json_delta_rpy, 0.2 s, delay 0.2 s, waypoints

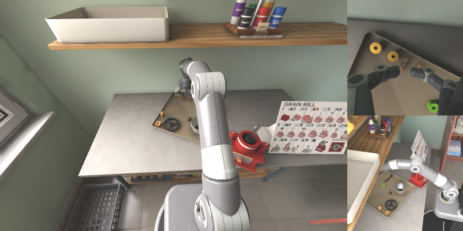R 817 26 880, 24 -5 -97, 1 -100 6, 20, tips 0 -23 158, 30 125 157, 0 20 160, -30 124 157. Base. Camera 20 154 1503, 68 -3 -73, -4 -100 0

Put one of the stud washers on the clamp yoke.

{"arm": {"position": {"x": 2.1, "y": -2.0, "z": 0.0}, "rotation": {"roll": -0.1, "pitch": -0.4, "yaw": -0.3}, "thumb": {"thumb_x": 0.0, "thumb_y": -0.3, "thumb_z": -0.9}, "index": {"index_x": 0.0, "index_y": 0.1, "index_z": -0.1}, "middle": {"middle_x": 0.0, "middle_y": 0.1, "middle_z": -0.1}, "ring": {"ring_x": 0.0, "ring_y": -0.6, "ring_z": 0.6}}, "base": {"forward": 0.8, "left": 0.0, "turn_left": 0.0}}
